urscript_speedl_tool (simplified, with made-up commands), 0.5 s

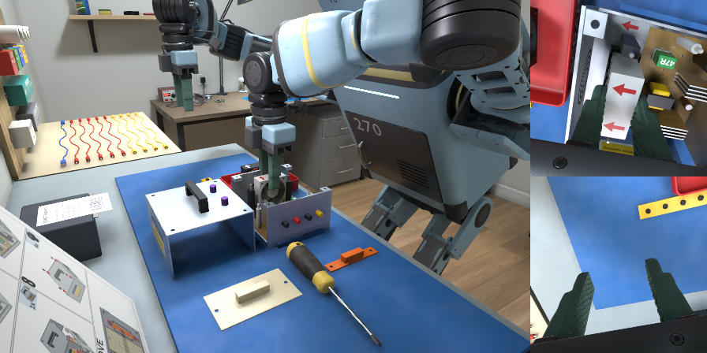R -194 165 811, 0 100 1, 49 0 -87, 50. L 6 280 618, 0 100 0, 48 0 -87, 24. Base. Camera 365, 0 40 92, 100 1 0

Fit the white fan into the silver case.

right: speedl(in_tool([0.000, 0.000, 0.000, 0.00, 0.00, 0.00]), a=5)
right: rq_move(140)
left: speedl(in_tool([0.001, -0.003, 0.032, 0.01, 0.00, 0.01]), a=5)
left: rq_move(252)
set_base([0.000, 0.000, 0.000])
